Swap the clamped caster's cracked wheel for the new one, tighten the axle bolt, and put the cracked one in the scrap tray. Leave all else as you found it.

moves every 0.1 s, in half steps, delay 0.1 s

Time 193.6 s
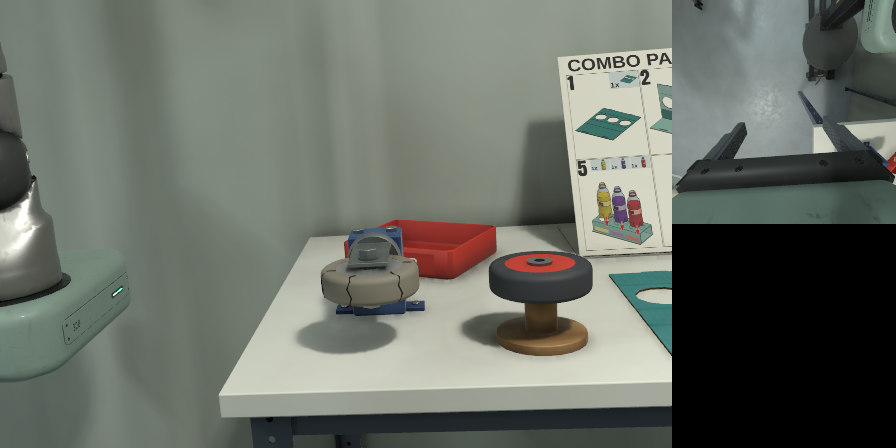C512 R422513397500600500511500599110e391434479

hold
R512502507500510500500
R529506515500526500494
R552512528500548500500
R574520540500568500495
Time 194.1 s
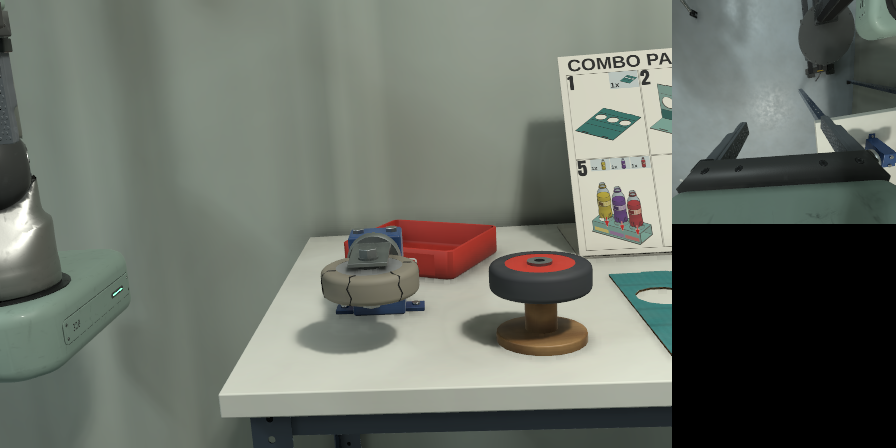C512 R427514400500600500525500597104e391434480

R588522550500582500500
R594524551500588500495
R595524552500590500500
R595524552500590500496
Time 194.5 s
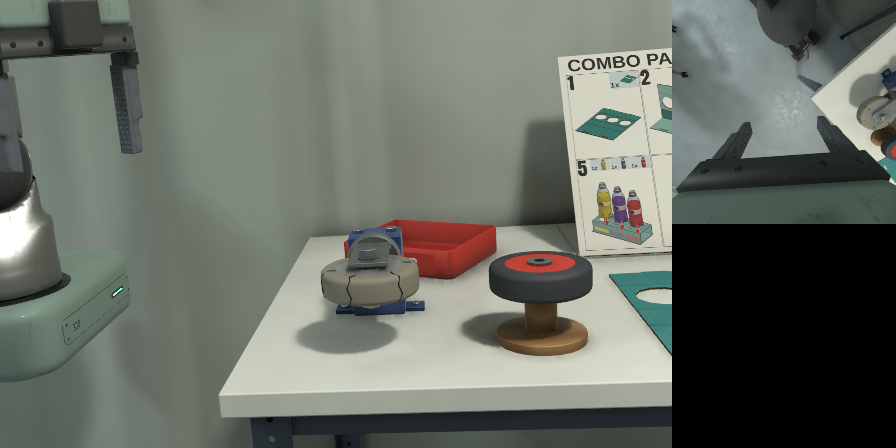C512 R446519411500600500576500565094e394434481

R595524552499590498500
R595524552501590497495
R595524552502590499500
R596524551500590500496
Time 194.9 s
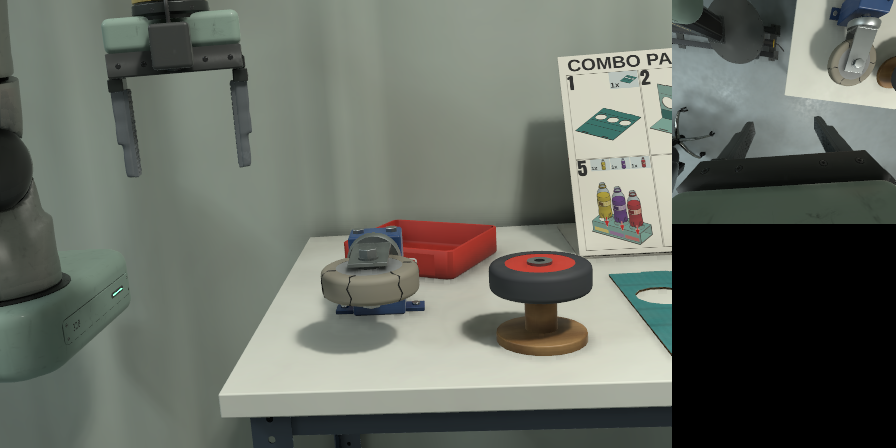C512 R466524423500600500600500502085e401435479

R596522551500590500500
R595522552499592498496
R591524550499588498500
R586522546500582500500
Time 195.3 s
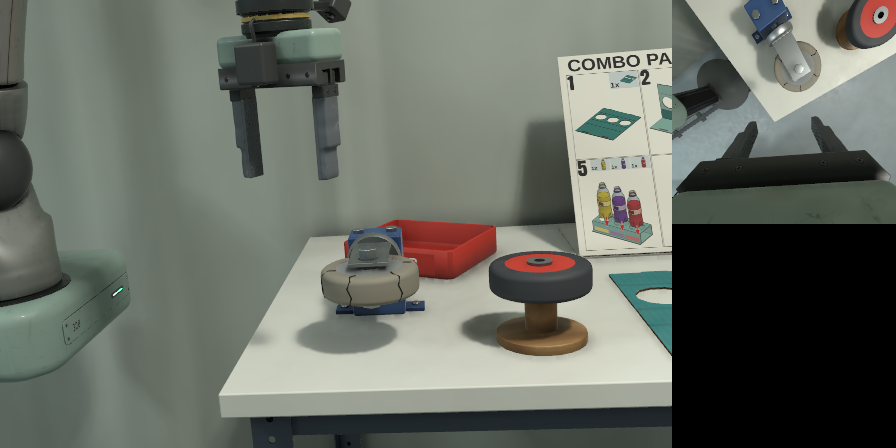C512 R487529435499600500579500439077e413439478

R568516537502566499500
R545512525501544497500e527512497
R524506515499526498500
R514504507500514500497
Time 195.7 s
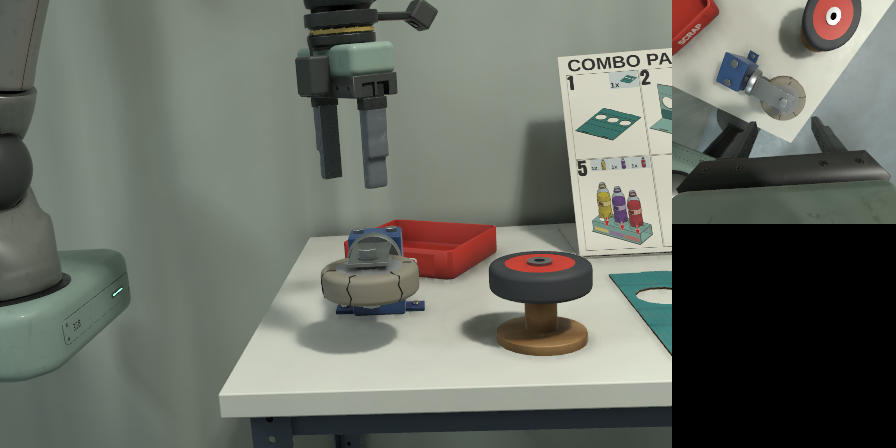C512 R500533442500600500546500411077e423443478

R508502504500508500497
R503500501
hold
hold
hold
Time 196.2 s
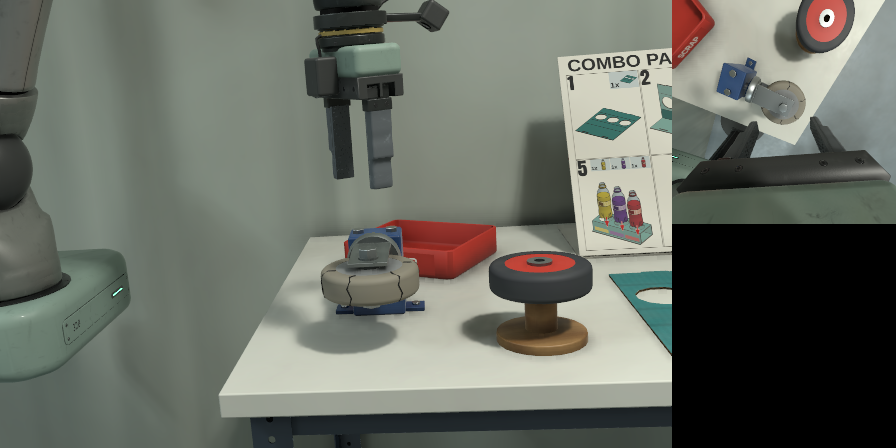C512 R502533443500600500541500409074e424443478

R501520502500500500480
R501540502500500500460
R502552503500500500476
R502554503500500500494
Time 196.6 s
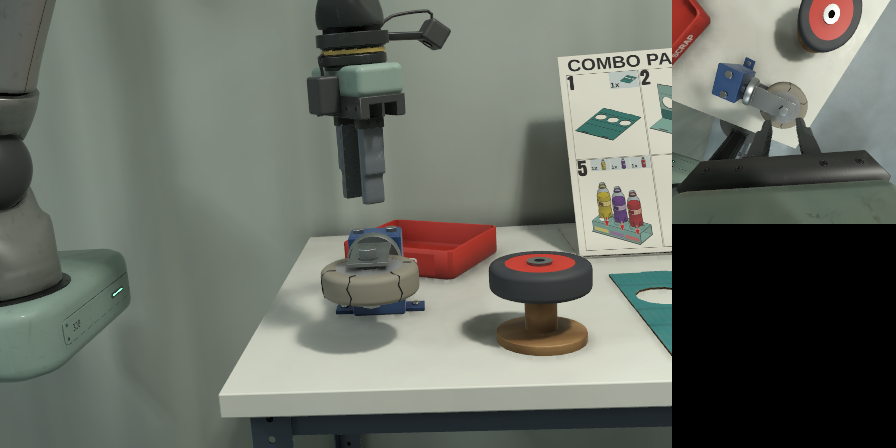C512 R502539443500600500541500409030e426444477

R499552503
R500548500
R500532500
R500518500
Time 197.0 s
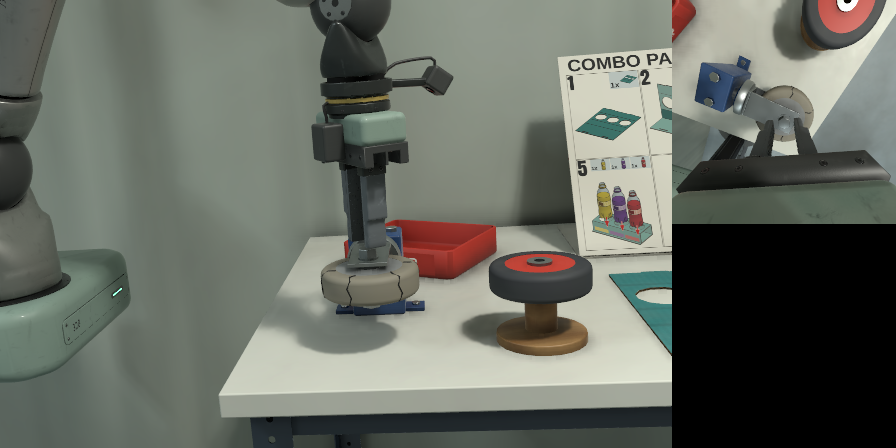C512 R502550443499600500541500409028e430447476

R500508500
hold
hold
R500500500499502498472
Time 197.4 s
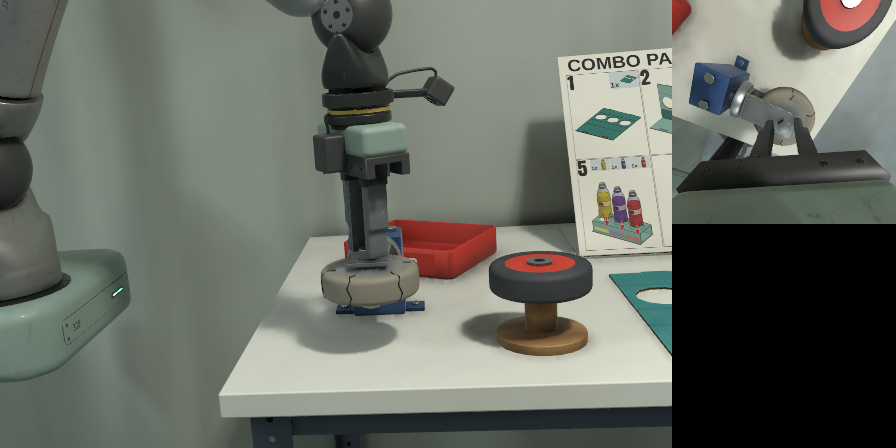C512 R502551443500600500541500409028e431447475

hold
R500500500500500500500
hold
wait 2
R500500500500454500500
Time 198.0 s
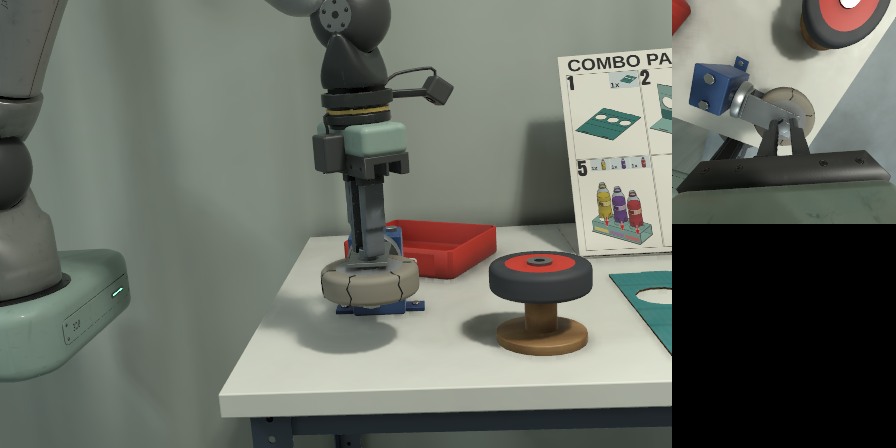C512 R502551443500600500541500409016e430447475

R500500500500406500500
R500500500500390500500e487502473
R500500500500390500500
R500500500500390500500
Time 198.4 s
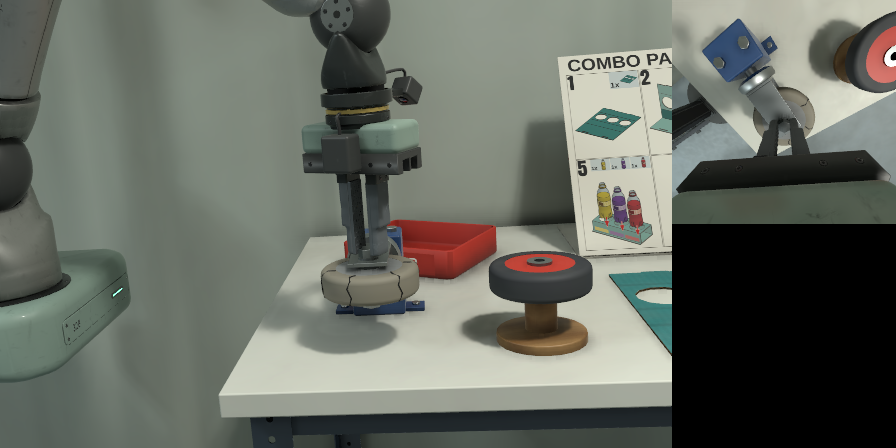C512 R502551444500600500588500452016e429447472

R500500500500390500500
R500500500500390500500
R500500500500390500500
R502500499500390500500e489506469
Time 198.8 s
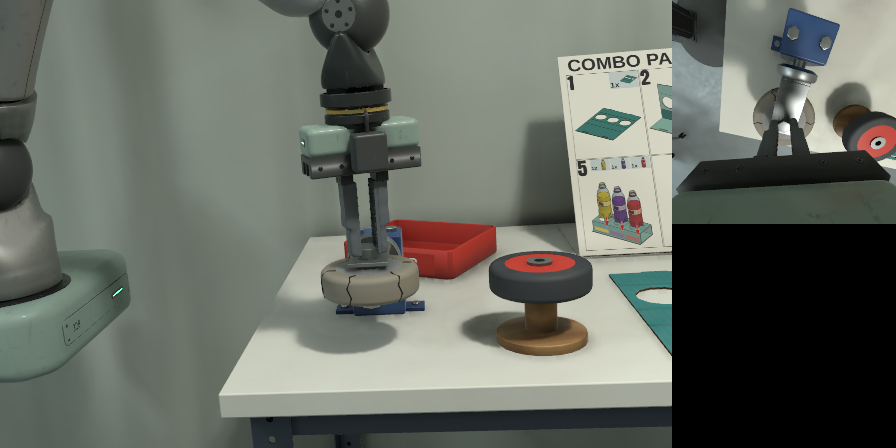C512 R502551444500600500594500534016e427448467

R502500499500390500500
R502500499500390500500
R503500501500390500500
R503500501500390500500
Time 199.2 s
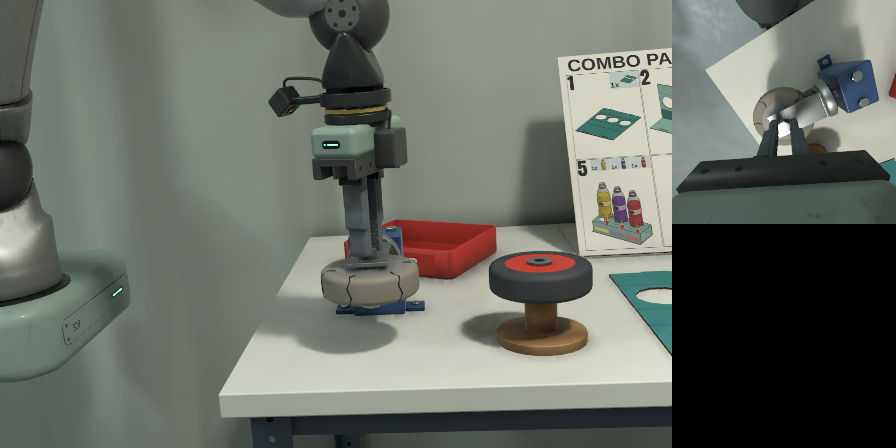C512 R502551443500600500538500592016e424449461

R503500501500390500500e488510467
R503500501500388500500
R503500501500388500500
R501500502500390500500
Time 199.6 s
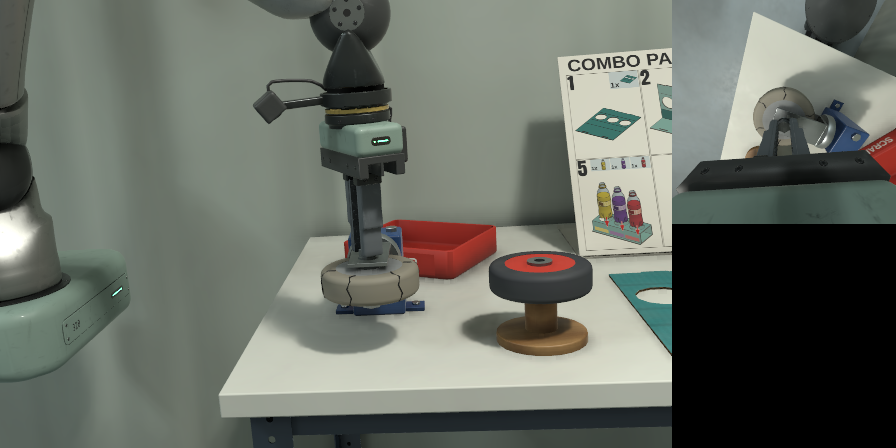C512 R502551443500600500456500590016e422451455

R501500502500390500500e488516464
R501500502500390500500
R501500502502390499500
R501500502502390499500
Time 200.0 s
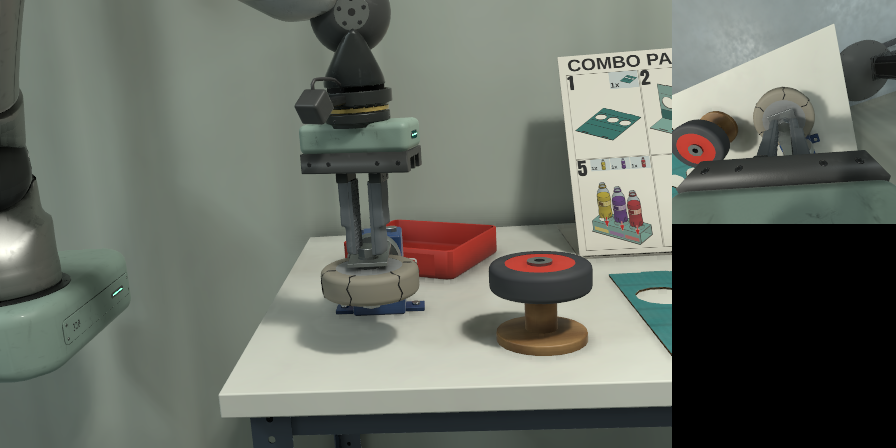C512 R502551443500600500404500528016e420454447

R501500502500390500500
R501500502500390500500e490528459
R499500503500398500500
R499500503502436499500
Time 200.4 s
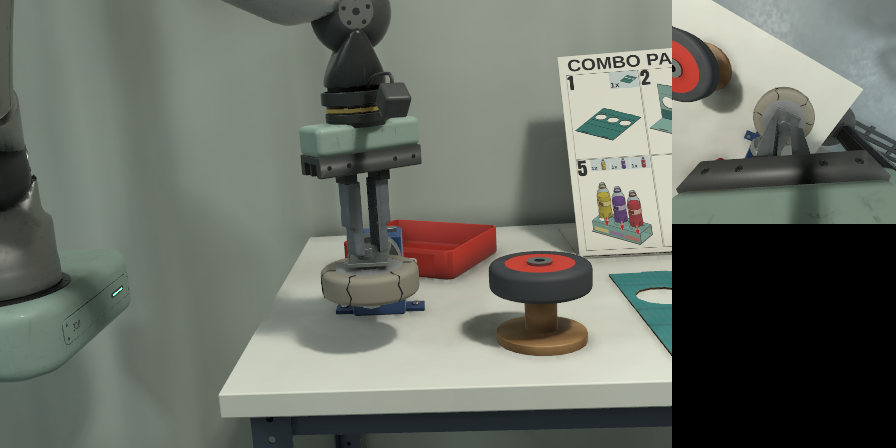C512 R502551443500600500414500448016e418459439

hold
R499500503500496500500
hold
R499500503501502502512
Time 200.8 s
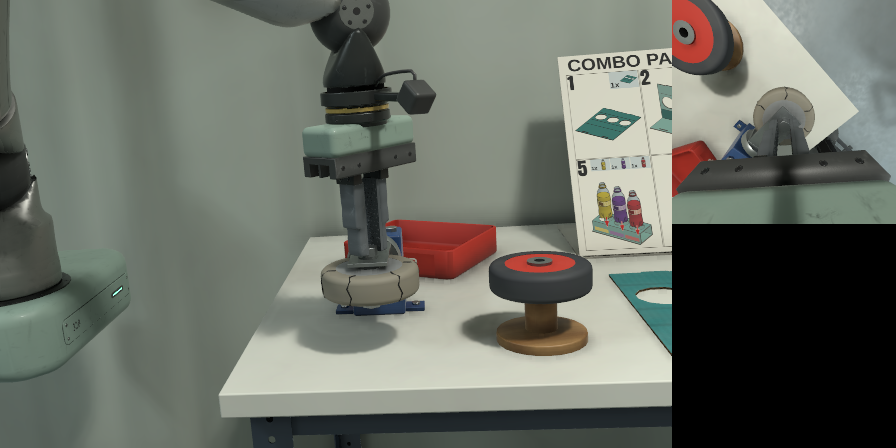C512 R502551443500600499426500432016e417461436

hold
hold
hold
R500500500500508500500
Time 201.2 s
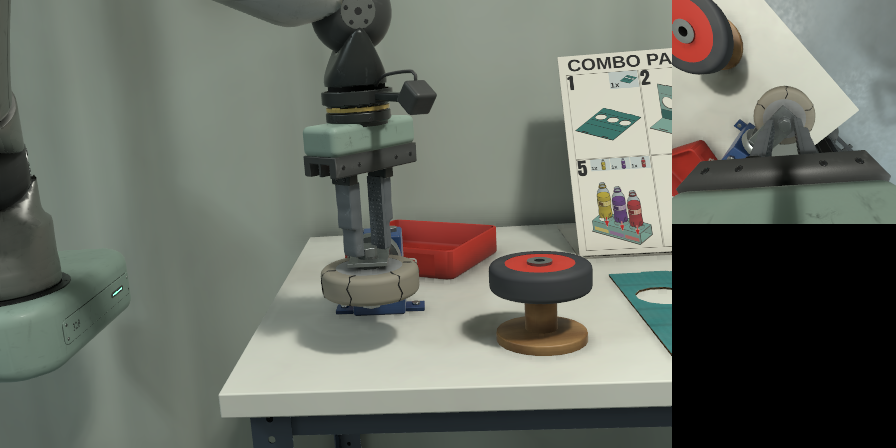C512 R502551444500600500426500433028e417461436

R500500500500544500500
R500500500500584500500
R500500500500602500500
R500500500500604500500e507480532
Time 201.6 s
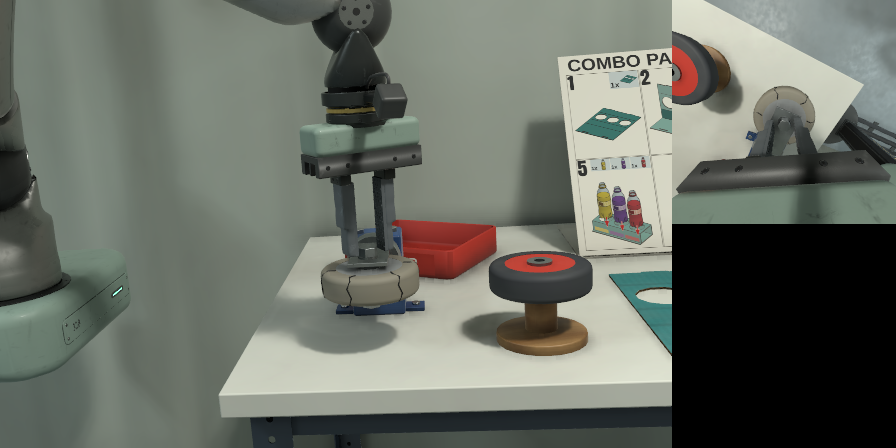C512 R502551444500600500405500470028e418459440

R500500500500604500500
R500500500500604500500
R500500500500604500500
R500500500500604500500
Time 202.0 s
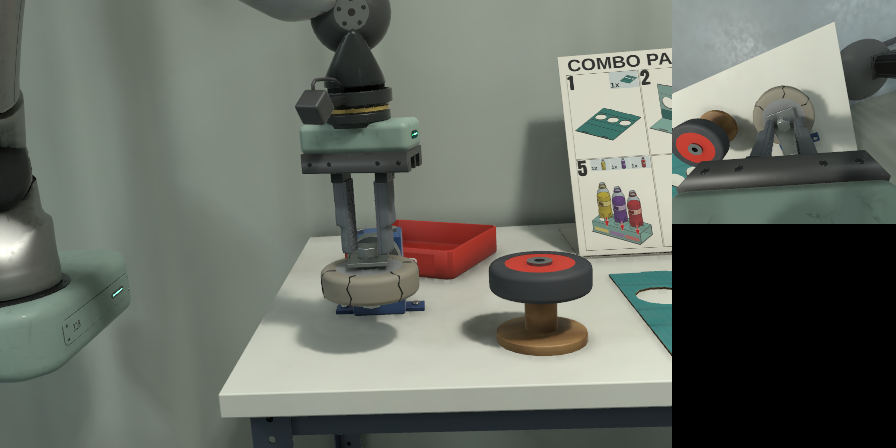C512 R502551444500600500412500547028e420454447

R500500500500604500500e509486528
R500500500498604501500
R499500498500606500500
R500500500500606500500
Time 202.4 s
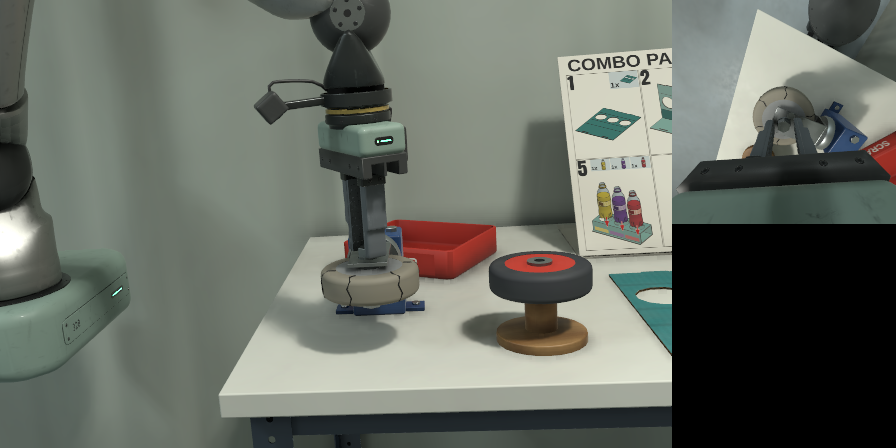C512 R502551443500600500471500596028e422451454

R500500500500604500500
R502500499500604500500e510494522
R500500500500604500500
R499500498500604500500
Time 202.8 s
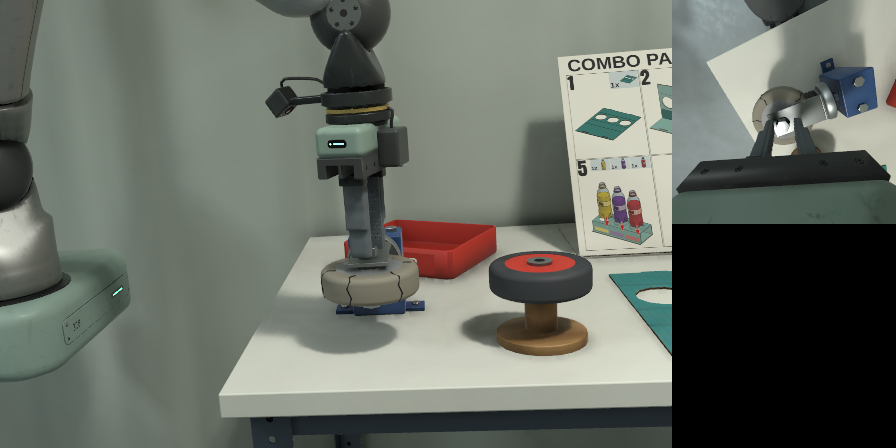C512 R502551443500600500549500587028e424449461

R499500503500604500500
R500500500500604500500
R500500500500604500500
R500500500500602500500e505498516
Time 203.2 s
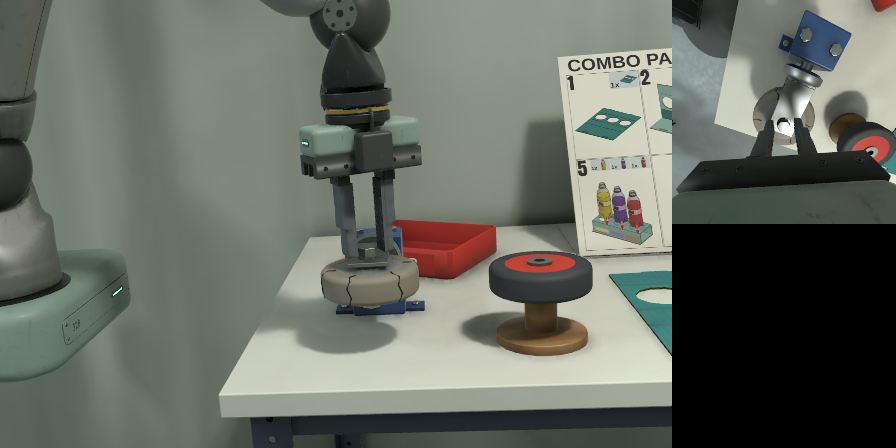C512 R502551443500600500596500526028e427448467

R500500500500584500500
R499500498500560500500
R501500502500532500500
R500500500
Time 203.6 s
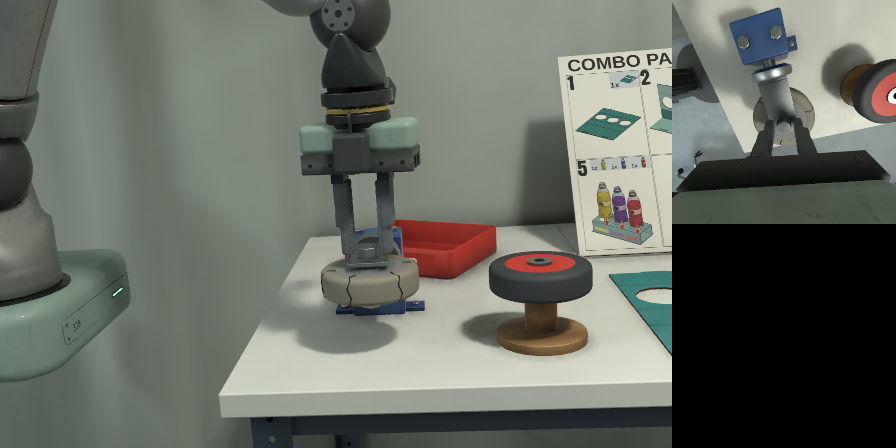C512 R502551443500600500596500471028e428447470

hold
R500500500500500500472
R500500500
hold
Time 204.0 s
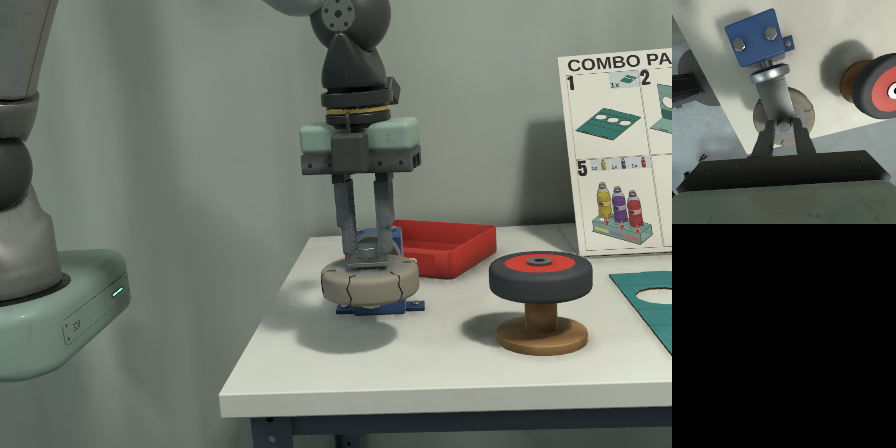C512 R502551444500600500595500469016e428447470

hold
R500500500500492500500
R500500500500454500500
R500500500500412500500
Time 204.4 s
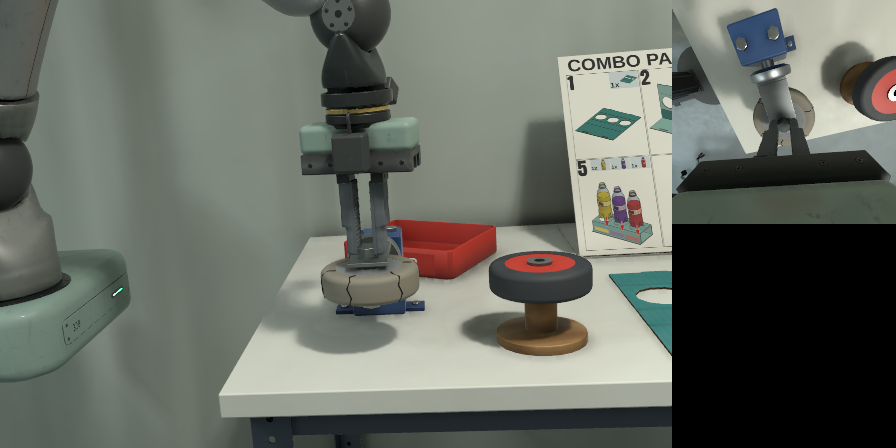C512 R502551444500600500597500476016e428447470

R500500500500394500500
R500500500500390500500
R500500500500390500500e487506470
R500500500500390500500
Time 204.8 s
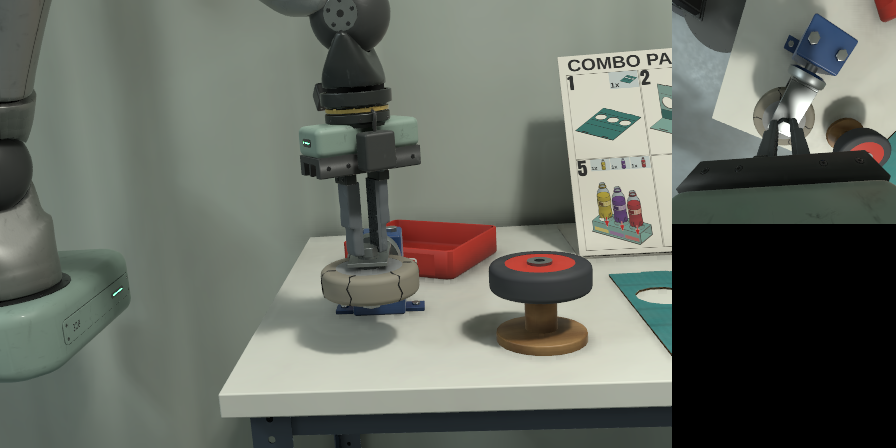C512 R502551444500600500585500553016e426448466

R500500500500390500500
R500500500500390500500
R501500502500390500500
R501500502500390500500
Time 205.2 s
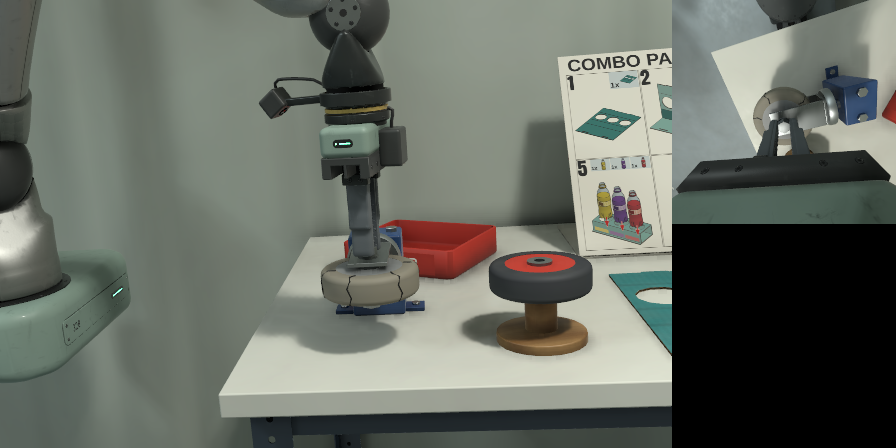C512 R502551443500600500518500598016e424449460

R501500502500388500500e488512464
R501500502500388500500
R501500502500390500500
R501500502500390500500
